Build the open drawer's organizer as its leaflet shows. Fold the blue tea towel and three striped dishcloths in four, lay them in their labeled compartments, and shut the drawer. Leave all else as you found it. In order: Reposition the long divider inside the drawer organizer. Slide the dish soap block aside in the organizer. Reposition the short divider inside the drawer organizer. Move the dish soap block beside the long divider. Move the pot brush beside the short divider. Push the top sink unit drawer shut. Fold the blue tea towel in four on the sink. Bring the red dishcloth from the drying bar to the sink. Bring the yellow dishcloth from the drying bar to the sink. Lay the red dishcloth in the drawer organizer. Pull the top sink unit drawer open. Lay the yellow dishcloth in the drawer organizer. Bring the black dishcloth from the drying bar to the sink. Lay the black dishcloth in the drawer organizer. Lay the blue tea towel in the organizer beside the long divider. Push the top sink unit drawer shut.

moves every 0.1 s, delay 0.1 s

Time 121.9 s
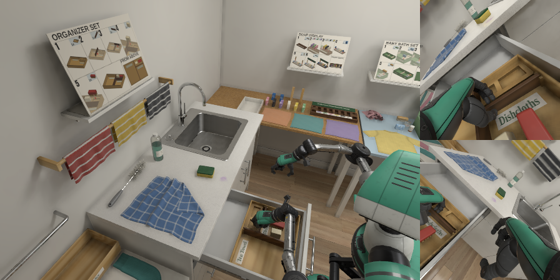C536 R599734488500600500402500522040t515509616i515584617m506543574r490540566l478539559e702709504 L570777440498600503592503460018t515470624i524436625m506436625r490460566l479461559e578733343

L500493500i500499500m500499500
L500490500i500498500m500499500
L501488500t501506500i500493500m500494500
L503486500t501502500i500499500m500499500
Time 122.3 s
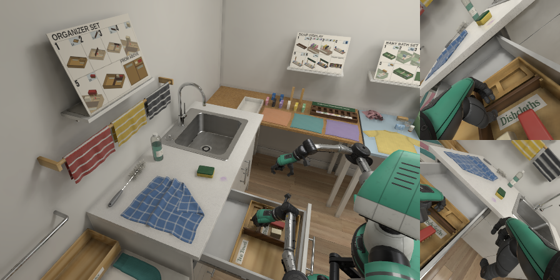C536 R599734488500600500402500522040t515509616i515584617m506543574r490540566l478539559e702709504 L570774440498600504592503460022t514471624i524435625m506435625r490460566l479461559e578732343

L505486498499499500500t500506500i500495500m500495500
L506486497t500501500i500499500m500498500
L509488496499498500500t500507500i500493500m500493500
L511490495498498499500t500511500i500489500m500489500
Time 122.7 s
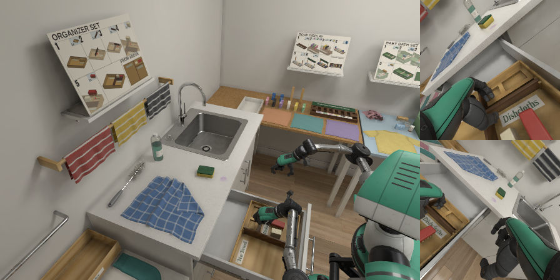C536 R599734488500600500402500522040t515509616i515584617m506543574r490540566l478539559e702709504 L572768439498600503592503461032t515476624i524430625m506430625r490460566l479461559e577730344

L513492494498497499500t500514500i500486500m500486500
L513493494498497499500
L513496494
L513500494499498500500t500502500e500498501
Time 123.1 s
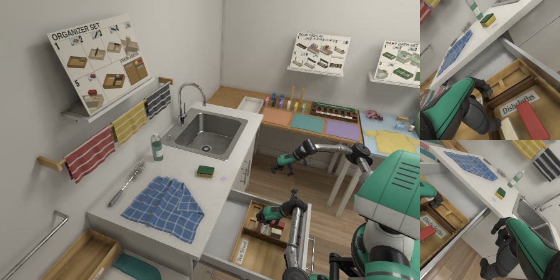C536 R599734488500600500402500522040t515509616i515584617m506543574r490540566l478539559e702709504 L577765436499600500594501465059t515490624i524416625m506415625r490460566l479461559e577729345

L514504494500497500500
L515506494
L514508495500498499500
L511507495499498500500
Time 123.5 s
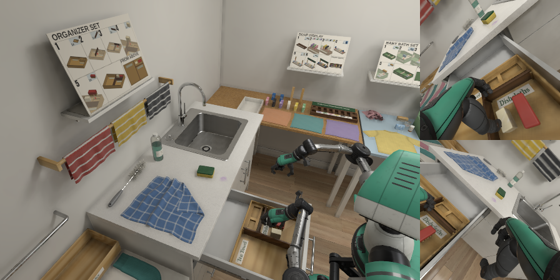C536 R599734488500600500402500522040t515509616i515584617m506543574r490540566l478539559e702709504 L583767434499600500595501468061t515491624i524415625m506415625r490460566l479461559e577730345

L508505496499498500500
L506502498
L504501499
hold
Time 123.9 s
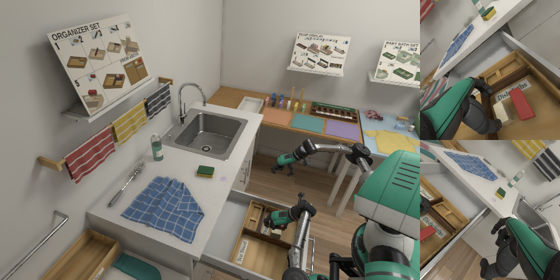C536 R599734488500600500402500522040t515509616i515584617m506543574r490540566l478539559e702709504 L586769432499600500595500470061t515491624i524415625m506415625r490460566l479461559e578732346

hold
L500501500
L501503499
L503506498
L503508498501501500500
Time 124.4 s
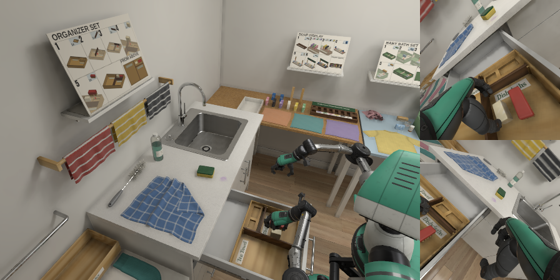C536 R599734488500600500402500522040t515509616i515584617m506543574r490540566l478539559e702709504 L587770432500600500595500470061t515491624i524415625m506415625r490460566l479461559e578732346

L503510498
L503511498
L502511499
L501510499
